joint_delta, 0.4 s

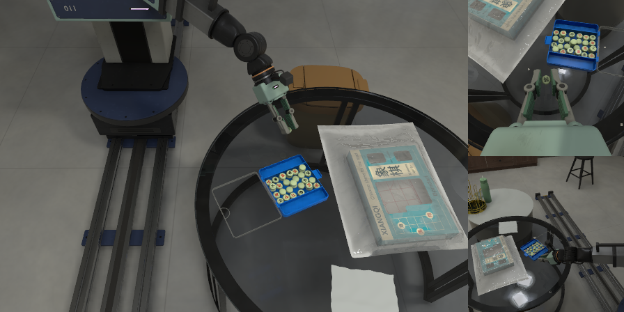R joints -57 74 30 72 150 30 39, 484 555 74, 60 46 -66, 61 -79 0, 17. Torso joints 339. Camera 1090 410 788, -58 0 -82, 0 100 0

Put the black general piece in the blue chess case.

R563513529528494507500497
